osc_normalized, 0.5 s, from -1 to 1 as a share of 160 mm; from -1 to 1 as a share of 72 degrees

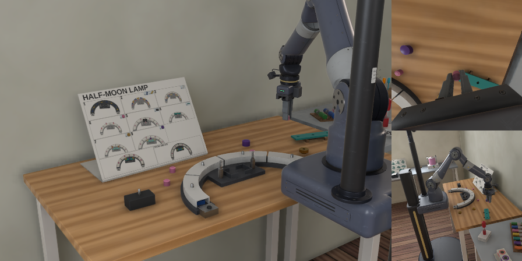R 531 -206 91, 1 0 -100, 39 -92 0, 18. Base. Camera -697 984 612, 80 -51 -32, -55 -84 -1

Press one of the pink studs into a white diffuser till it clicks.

[-0.547, 0.460, 0.009, 0.000, 0.000, 0.000, 0.84, 0.000, 0.000, 0.000]
